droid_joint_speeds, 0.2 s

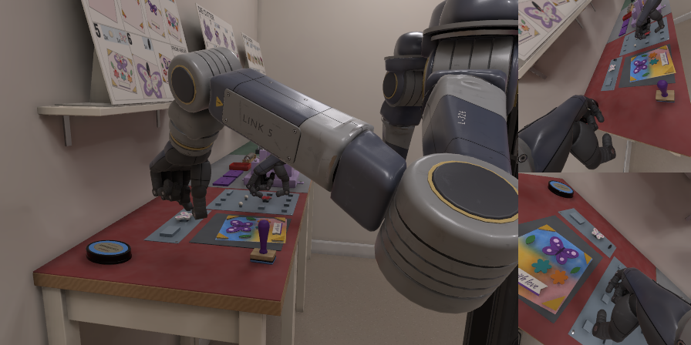R joints 68 23 -74 123 19 -94 13, 414 -201 857, -7 0 -100, 99 10 -7, 20, tips 17 22 106, 17 72 108, 7 44 74, -10 40 66, -21 39 60. L joints 68 68 -72 103 85 -76 -21, 466 233 949, 0 0 -100, -65 76 0, 12, tips 18 -28 107, 17 -67 108, 6 -43 74, -10 -40 66, -22 -39 59. Torso joints 540. Base. Camera 255 761 1144, 19 -96 -22, -98 -20 1

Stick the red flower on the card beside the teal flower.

[0.08, -0.14, 0.23, -0.10, -0.83, -0.02, 0.86, 0.78, 0.000, 0.000, 0.000, 0.000, 0.000, 0.000, 0.000, 0.000, 0.000, 0.000, 0.000, 0.000, 0.000, 0.000, 0.000, 0.00, 0.00, 0.00, 0.00, 0.00, 0.00, 0.00, 0.87, 0.000, 0.000, 0.000, 0.000, 0.000, 0.000, 0.000, 0.000, 0.000, 0.000, 0.000, 0.000, 0.000, 0.000, 0.000, -0.001, 0.000, 0.000, 0.00]
